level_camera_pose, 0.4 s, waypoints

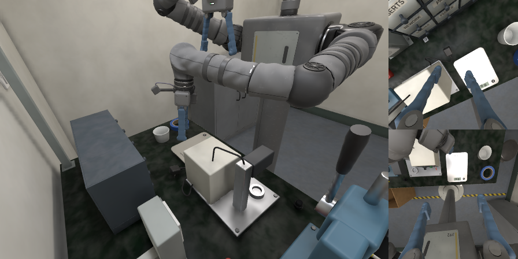R 76 114 698, 0 100 0, -68 0 74, 124. L -68 360 551, -12 99 -6, 8 7 99, 64. Camera 553, -4 54 84, 100 7 0
R519529424500600500432500574124 L483590388488599494508507599064

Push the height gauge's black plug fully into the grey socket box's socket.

L472615380485598489447501585064
